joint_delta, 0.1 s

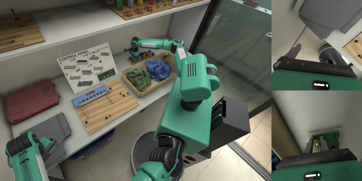R joints 89 72 -96 82 -89 84 -47, 582 -577 887, -1 0 -100, 84 -54 -1, 26. L joints 116 64 -112 95 101 -90 29, 584 442 1021, 1 0 -100, 0 -100 0, 110. Torso joints 585. Base. Camera 180 417 1752, 20 -59 -78, -91 -40 6

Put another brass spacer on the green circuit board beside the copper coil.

R519502512506501530504501
